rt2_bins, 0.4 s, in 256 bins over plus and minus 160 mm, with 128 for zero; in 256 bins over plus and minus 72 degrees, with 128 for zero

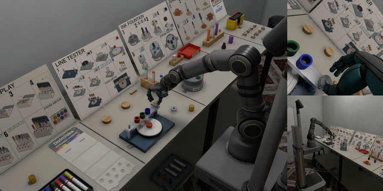R 494 32 947, 0 0 -100, 100 0 0, 27, tips 13 21 104, 20 61 105, 5 61 105. Base. Camera -228 975 1920, 50 -60 -62, -77 -64 -1

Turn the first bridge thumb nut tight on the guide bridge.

0 128 128 119 128 128 128 163 128 128 128 128 128 128 128 128 128 128 128 128
